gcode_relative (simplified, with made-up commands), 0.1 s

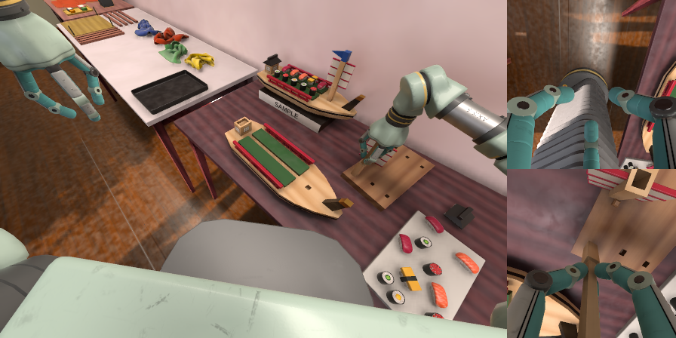R 528 -307 125, 0 -1 -100, -77 -64 0, 10, tips 0 -14 147, 11 6 147, -12 7 147. L 367 392 358, 0 0 -100, 100 -6 0, 46, tips 0 31 146, 27 -16 147, -26 -16 147. Base. Camera 98 11 587, 58 8 -81, 14 -99 0

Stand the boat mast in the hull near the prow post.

T1 G91 G1 X0.3 Y-0.7 Z3.2 A0.0 B0.0 C0.0 S0.0
T1 M100 (index) -0.9 -0.9 -0.6
T2 G91 G1 X0.0 Y0.0 Z0.0 A0.0 B0.0 C0.0 S46.2
